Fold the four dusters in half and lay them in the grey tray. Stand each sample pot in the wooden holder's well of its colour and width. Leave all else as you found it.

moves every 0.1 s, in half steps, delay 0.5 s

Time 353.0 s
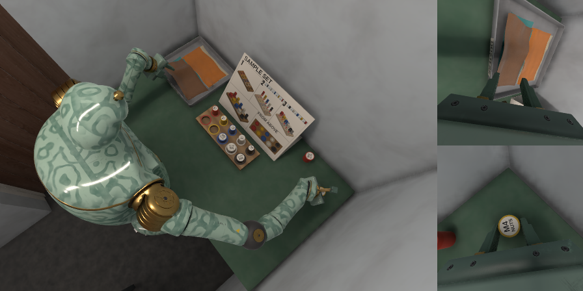C570 R611785300557582510518500402041e524717253 L439760439543585530569447550045e377761385

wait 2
R500494500
R500486500
R500478500
R500476500
R498470499
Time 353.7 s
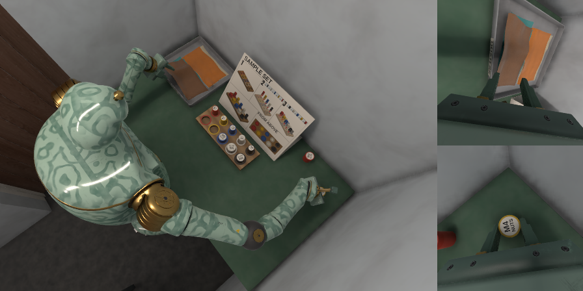C570 R611785300556582510518500402041e524717253 L439760439543585530569447550045e377761385

R498466499
R496462500
R492460504
R480458508500498500500
R468460512500496500500
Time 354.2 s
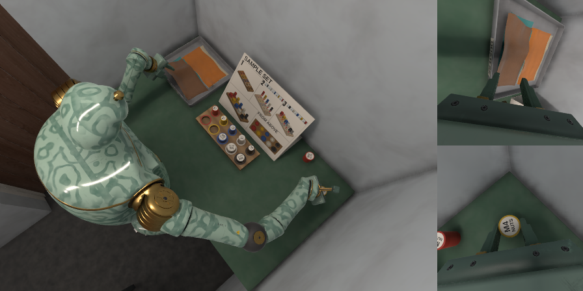C570 R611779300557582510518500402041e524715250 L439760439543585530569447550045e377761385

R458470516500494500500
R450482520500494500500
R443492521500494500500
R439496520500492500500
R439498520500492500500
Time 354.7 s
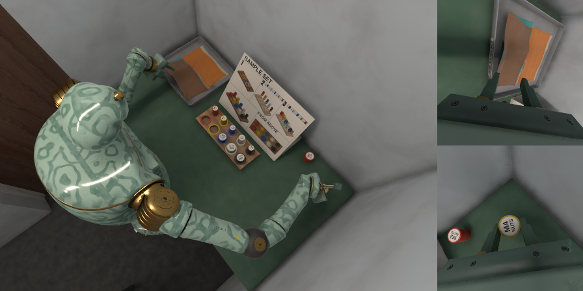C570 R606768302557582511519500402041e524711245 L439760439543585530569447550045e377761385

R437500519501494503500
R435498519501494503500
R433498520500492500500
R433500520500492500500
R432500522499494502500
